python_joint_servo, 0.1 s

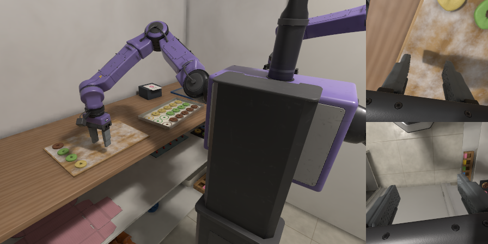R joints 144 8 69 100 116 90 -132, 355 56 267, 0 0 -100, 0 100 0, 94. L joints 148 52 -116 114 85 -67 -138, -129 583 62, 1 0 -100, -20 98 0, 53. Torso joints 691. Base. Camera -547 -98 534, 74 50 -46, 57 -82 2
right.servo_j([2.514, 0.135, 1.202, 1.745, 2.027, 1.574, -2.306])
right.gripper.move(0.094)
left.servo_j([2.590, 0.912, -2.025, 1.984, 1.492, -1.165, -2.402])
left.gripper.move(0.053)
torso.move(0.691)
base.move(0.000, 0.000, 0.000)

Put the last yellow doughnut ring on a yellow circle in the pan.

right.servo_j([2.513, 0.134, 1.201, 1.745, 2.026, 1.572, -2.305])
left.servo_j([2.623, 1.159, -2.212, 1.813, 1.668, -1.350, -2.427])
torso.move(0.692)
